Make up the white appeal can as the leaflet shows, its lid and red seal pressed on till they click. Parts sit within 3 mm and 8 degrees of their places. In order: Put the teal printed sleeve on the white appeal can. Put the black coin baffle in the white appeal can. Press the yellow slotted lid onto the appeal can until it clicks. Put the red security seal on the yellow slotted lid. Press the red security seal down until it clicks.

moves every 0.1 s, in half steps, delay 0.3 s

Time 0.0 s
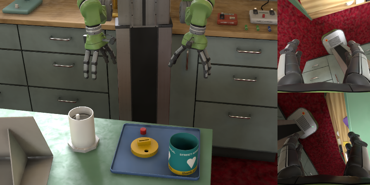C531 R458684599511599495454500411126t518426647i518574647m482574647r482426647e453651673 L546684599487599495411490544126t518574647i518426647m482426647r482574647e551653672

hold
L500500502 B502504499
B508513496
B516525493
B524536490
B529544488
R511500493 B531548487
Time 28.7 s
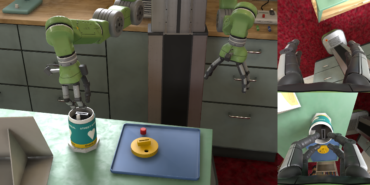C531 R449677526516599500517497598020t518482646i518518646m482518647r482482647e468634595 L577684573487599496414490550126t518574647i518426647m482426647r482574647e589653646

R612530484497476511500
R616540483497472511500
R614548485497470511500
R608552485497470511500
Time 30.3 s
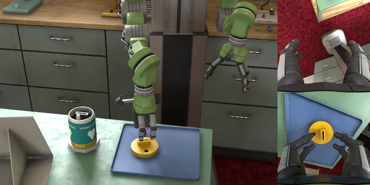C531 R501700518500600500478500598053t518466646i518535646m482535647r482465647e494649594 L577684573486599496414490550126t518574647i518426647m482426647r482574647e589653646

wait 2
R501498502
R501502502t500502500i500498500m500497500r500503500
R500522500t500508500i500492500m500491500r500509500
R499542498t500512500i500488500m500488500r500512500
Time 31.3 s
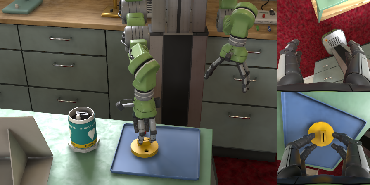C531 R501705517500600501478499597040t518473646i518529646m482528647r482472647e494651593 L578684573486599496414490550126t518574647i518426647m482426647r482574647e589653646

R501498502t500504500i500495500m500496499r500504499
Rt500503499i500496499m500494498r500505498
Rt500509496i500487495m500486494r500514494
Rt500514493i500480490m500478490r500522490
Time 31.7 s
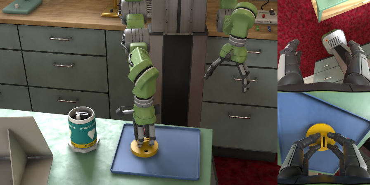C531 R501709517500600500478500597015t518486647i518516647m482515647r482485647e494652594 L577684573486599496414490550126t518574647i518426647m482426647r482574647e589653646

Ri500480491m500478490r500522490
Rt500514494i500480491m500478490r500522490
hold
Ri500480491
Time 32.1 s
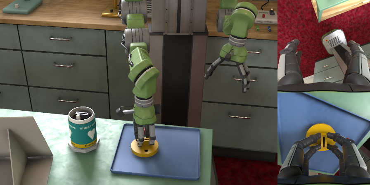C531 R501709517500600500478500597011t518487646i518514646m482513646r482486646e494653594 L578684573486599496414490550126t518574647i518426647m482426647r482574647e589653646

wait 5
R498500501
hold
R499498502
hold
R501494502
R501476502500502500500
R497452503500504500500
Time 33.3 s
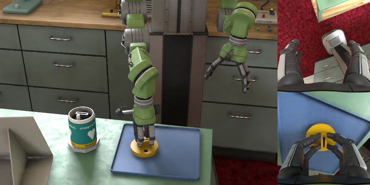C531 R501710517500600500478500597011t518488646i518514646m482513646r482487646e494653594 L578684573486599496414490550126t518574647i518426647m482426647r482574647e589653646

R483426505500508500500
R465410508500512500500
R443408512500518500500
R425412516502522499500
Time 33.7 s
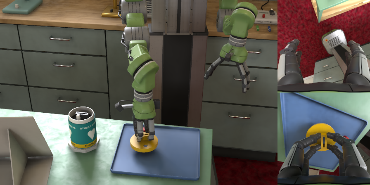C531 R501704517500600500479500598011t518488646i518514646m482513646r482487646e494651594 L578684573486599496414490550126t518574647i518426647m482426647r482574647e589653646

R411422518502524499500
R401432518502524499500
R394446521502524501500
R394456521502522501500
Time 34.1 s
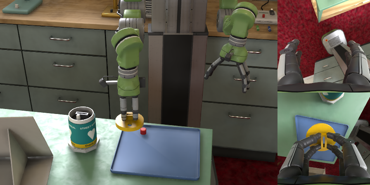C531 R487683519500600499494501600011t518488646i518514646m482513646r482487646e489643594 L578684573486599496414490550126t518574647i518426647m482426647r482574647e589653646

R403470518502518501500
R415484516501514502500
R435500513501508502500
R459512510
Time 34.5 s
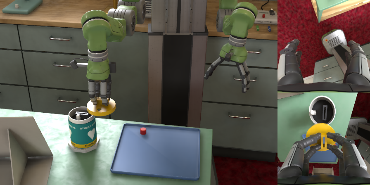C531 R464672523501600500511500599011t518488646i518514646m482513646r482487646e480634595 L577684573486599496414490550126t518574647i518426647m482426647r482574647e589653646

R481512506
R495508504
hold
hold
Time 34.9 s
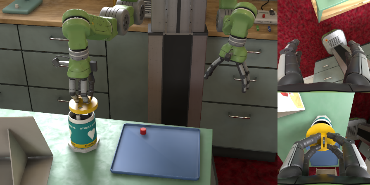C531 R451673525500600500516500599011t518488646i518514646m482513646r482487646e474633595 L577684573487599496414490550126t518574647i518426647m482426647r482574647e589653646

hold
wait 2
R495510504498498501500
R490522503499496502500
R493524504
